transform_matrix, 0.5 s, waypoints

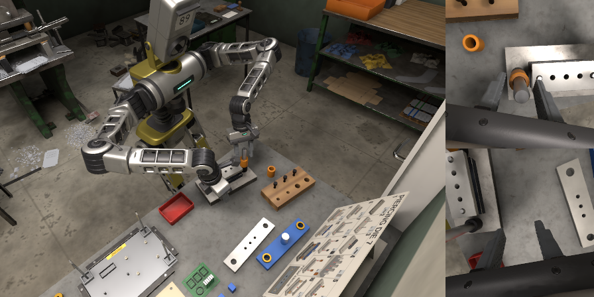R 482 -245 143, 6 25 -97, 97 -25 0, 45. L 432 -38 114, 21 -14 -97, -57 -82 -1, 43. Base. Camera 836 -658 935, -44 53 -73, 79 61 -3
right matrix: 0.246 0.967 0.065 0.482 0.933 -0.255 0.253 -0.245 0.261 -0.002 -0.965 0.143; gripper: 0.045
left matrix: 0.794 -0.571 0.210 0.432 -0.554 -0.821 -0.139 -0.038 0.252 -0.006 -0.968 0.114; gripper: 0.043
base: 0.000 0.000 0.000

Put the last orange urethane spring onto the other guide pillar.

right matrix: 0.246 0.967 0.065 0.501 0.934 -0.254 0.253 -0.154 0.261 -0.002 -0.965 0.123; gripper: 0.056
left matrix: 0.792 -0.573 0.212 0.429 -0.552 -0.819 -0.154 -0.002 0.262 0.005 -0.965 0.194
